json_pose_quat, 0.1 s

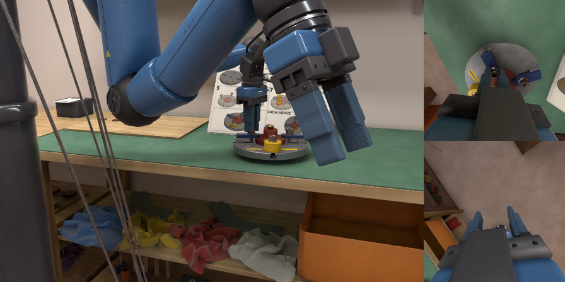R 195 -574 226, 14 -43 -89, -95 -31 0, 57. L 519 62 80, 0 0 -100, 92 40 0, 18. Base. Camera -117 -852 337, 46 85 -26, 88 -48 -1
{"right": {"position": [0.195, -0.574, 0.226], "rotation": [0.138, 0.786, -0.572, 0.191], "gripper": 0.057}, "left": {"position": [0.519, 0.062, 0.080], "rotation": [0.001, -0.548, -0.836, 0.000], "gripper": 0.018}, "base": [0.000, 0.000, 0.000]}

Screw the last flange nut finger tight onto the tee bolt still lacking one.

{"left": {"rotation": [-0.001, -0.555, -0.832, 0.001], "gripper": 0.000}}
